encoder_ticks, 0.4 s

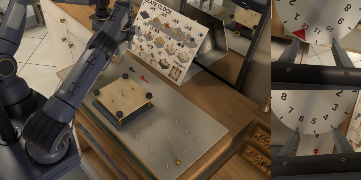R joints -25 75 19 32 -37 87 -61, 605 88 115, 1 -2 -100, 99 16 0, 64. L joints 17 49 34 70 -48 76 -57, 583 230 115, 0 2 -100, -99 -15 0, 64. Torso joints 480. Base. Camera -46 -748 914, 46 53 -71, 76 -65 1
1764,2902,2266,2418,1631,3033,1355,64,2238,2601,2436,2848,1507,2915,1398,64,480,0,0,2048

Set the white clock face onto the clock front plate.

1818,2710,2251,2736,1667,2923,1574,64,2187,2591,2470,2880,1512,2936,1321,64,480,0,0,2048
